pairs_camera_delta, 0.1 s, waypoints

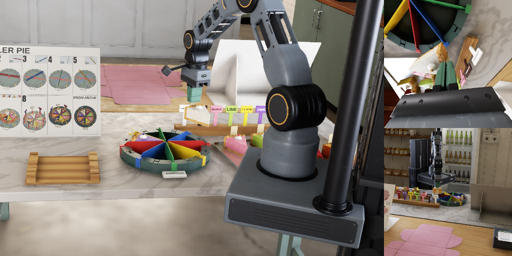R 6 -98 1831, -7 93 36, -53 -34 78, 1. Base. Camera 721, 8 -93 -36

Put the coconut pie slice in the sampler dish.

position x=-64 y=+1 z=-15 rotation rx=-0.3 ry=+2.7 rz=+1.4 grip=-1 | base forward=+0 left=+0 turn_left=+0.0
